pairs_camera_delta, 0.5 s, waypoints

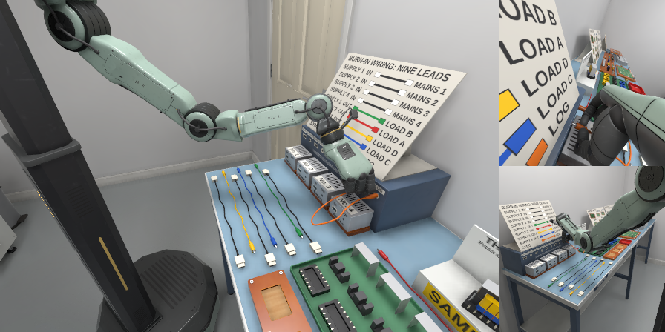R 313 70 693, 31 76 57, 27 50 -82, 0, tips 19 43 128, 25 65 131, 8 55 75, -13 52 67. Base. Camera 547, -4 -85 -53

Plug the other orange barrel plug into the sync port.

position x=-1 y=+0 z=-1 grip=+1 thumb thumb_x=+8 thumb_y=+23 thumb_z=-14 index index_x=+5 index_y=-21 index_z=-16 middle middle_x=+0 middle_y=+0 middle_z=+0 ring ring_x=+0 ring_y=+0 ring_z=-1 | base forward=+0 left=+0 turn_left=+0.1
